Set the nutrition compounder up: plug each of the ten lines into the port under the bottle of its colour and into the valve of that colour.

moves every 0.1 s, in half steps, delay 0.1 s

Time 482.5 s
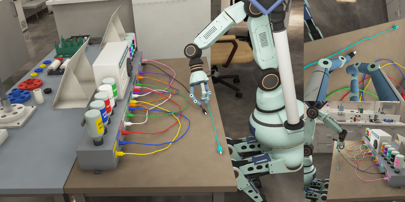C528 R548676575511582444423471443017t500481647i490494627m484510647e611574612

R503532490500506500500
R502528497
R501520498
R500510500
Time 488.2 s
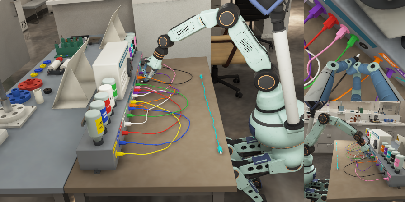C528 R476673652449586504491490599005t500494646i489495626m494513649e583586622

R500500500499500502500
hold
hold
hold
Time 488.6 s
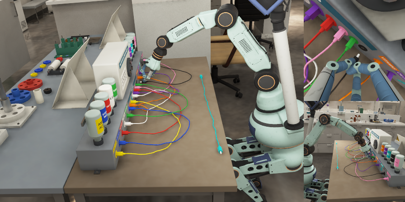C528 R475674652448585504491490599005t500494646i489495626m494513649e583587622

R496500499
R493500500
R491500498
R491498498501502498500
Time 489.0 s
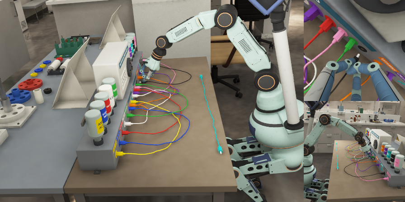C528 R474674652448585504491490599005t500494646i489495626m494513649e582587622

R490498500
R490500500
R490500500
R491500498
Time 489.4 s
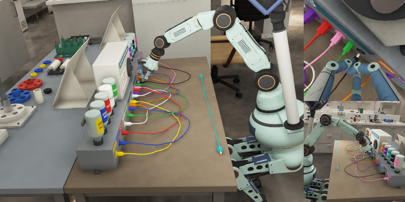C528 R472674652449586505492489599005t500494646i489495626m494513649e580588622

R491500498
R490500500499500502500
R494502501500500510500
R499504502502500514500
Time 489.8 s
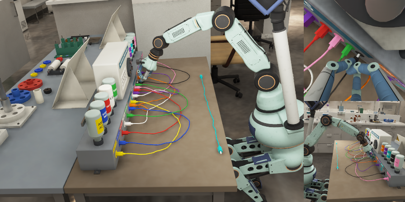C528 R470674652448585504492490599005t500494646i489495626m493513649e579589622

R498500503500492503500
R495498504500486487500
R492496501497496480500
R492494497499512482500
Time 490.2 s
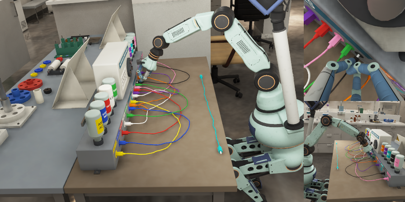C528 R469674652449586502486490598005t500494646i489495626m493513649e579590623

R496498495501520496500
R499502494501518511500
R498504499501504516500
R498504503501490511500
